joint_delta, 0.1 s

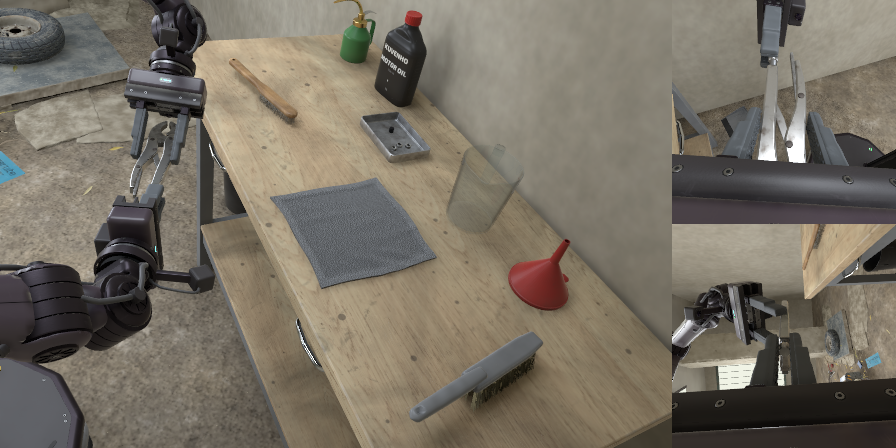R joints 58 11 -98 61 -13 53 -49, 431 191 1067, -34 93 -10, 9 -8 -99, 10. L joints 14 94 -58 111 -12 37 -138, 378 276 1067, 27 -80 -54, -95 -32 0, 46. Torso joints 930. Camera 770 -290 1600, -13 72 -68, 93 33 17

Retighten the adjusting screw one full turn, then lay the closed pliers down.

R475493559481402495674490 L500501500500502501501493
